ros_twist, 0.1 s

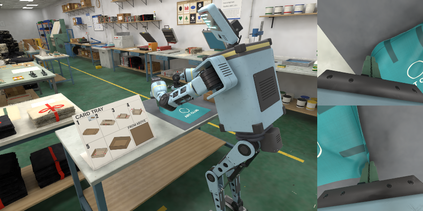R 616 -80 829, -7 0 -100, 100 -3 -7, 2. L 605 157 855, 6 -12 -99, -66 -75 5, 2. Base. Camera -525 1073 1474, 71 -58 -40, -64 -76 -5

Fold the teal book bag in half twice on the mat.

right_twist: {linear: {x: -0.004, y: -0.001, z: 0.097}, angular: {x: -0.03, y: -0.08, z: 0.04}}
right_gripper: {position: 0.000}
left_twist: {linear: {x: 0.000, y: 0.000, z: 0.000}, angular: {x: 0.00, y: 0.00, z: 0.00}}
left_gripper: {position: 0.003}
cmd_vel: {linear: {x: 0.000, y: 0.000}, angular: {z: 0.00}}
